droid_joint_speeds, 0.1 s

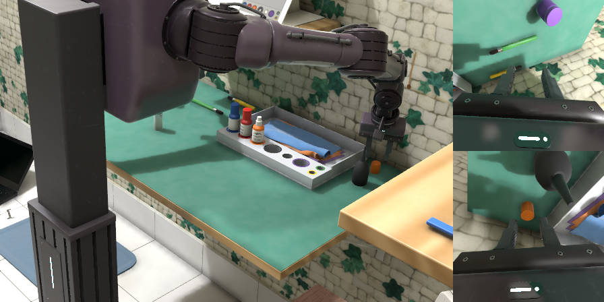R joints 82 29 -111 52 -48 10 89, 671 -246 57, 26 14 -96, -50 87 0, 38. L joints 3 19 -5 110 13 -84 -19, 549 334 149, 48 28 -83, 16 90 40, 45. Torso joints 809. Base. Camera -694 -990 852, 64 61 -48, 71 -71 5

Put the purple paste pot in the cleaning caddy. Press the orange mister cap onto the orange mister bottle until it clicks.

[0.00, 0.00, 0.00, 0.00, 0.00, 0.00, 0.00, 0.66, 0.03, 0.32, 0.08, -0.20, -0.75, 0.46, 1.02, 0.59, -0.002, 0.000, 0.000, 0.00]
